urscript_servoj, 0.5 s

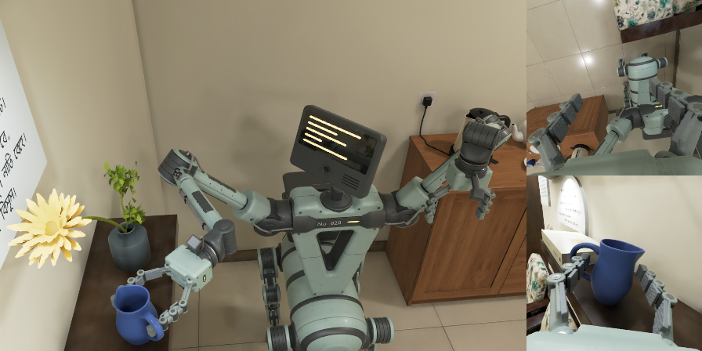R joints -7 134 24 98 -133 66 85, 620 -514 1318, 72 -69 0, -69 -72 0, 88. L joints -5 146 49 86 -29 115 -140, 356 215 1244, 0 0 -100, 0 -100 0, 116. Torso joints 275. Camera 1180 -340 2049, -79 8 -61, 10 100 0
servoj([-0.1208, 2.3307, 0.4225, 1.7185, -2.3195, 1.1602, 1.4777]) # right
rq_move(62) # right
servoj([-0.0910, 2.5473, 0.8512, 1.4923, -0.5027, 2.0108, -2.4508]) # left
rq_move(0) # left
set_torso([0.275])

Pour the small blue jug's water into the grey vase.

rq_move(135) # right
